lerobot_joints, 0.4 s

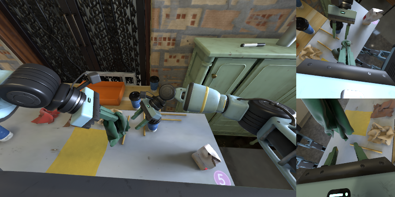R joints 96 21 -89 91 120 -56 -63, 415 77 209, -35 68 -64, 89 46 0, 50. L joints 125 65 -95 141 96 -56 11, 357 139 332, 22 -53 -82, -92 -39 0, 3. Torso joints 460. Base. Head 3 45. Camera 161 4 630, 71 4 -71, 5 -100 0
{"right_j1.pos": 95.6, "right_j2.pos": 20.9, "right_j3.pos": -89.2, "right_j4.pos": 90.5, "right_j5.pos": 120.0, "right_j6.pos": -55.7, "right_j7.pos": -62.9, "right_grip.pos": 46, "left_j1.pos": 125.4, "left_j2.pos": 64.7, "left_j3.pos": -94.6, "left_j4.pos": 140.8, "left_j5.pos": 95.7, "left_j6.pos": -56.3, "left_j7.pos": 10.6, "left_grip.pos": 3, "t1.pos": 460.5, "forward.pos": 0.0, "left.pos": 0.0, "turn_left.pos": 0.0, "pan.pos": 3.1, "tilt.pos": 45.0}

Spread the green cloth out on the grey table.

{"right_j1.pos": 95.6, "right_j2.pos": 20.9, "right_j3.pos": -89.1, "right_j4.pos": 90.5, "right_j5.pos": 120.0, "right_j6.pos": -55.7, "right_j7.pos": -62.9, "right_grip.pos": 46, "left_j1.pos": 127.6, "left_j2.pos": 61.9, "left_j3.pos": -92.0, "left_j4.pos": 139.9, "left_j5.pos": 98.7, "left_j6.pos": -58.0, "left_j7.pos": 13.0, "left_grip.pos": 0, "t1.pos": 460.4, "forward.pos": -0.1, "left.pos": 0.0, "turn_left.pos": 0.0, "pan.pos": 3.1, "tilt.pos": 45.0}
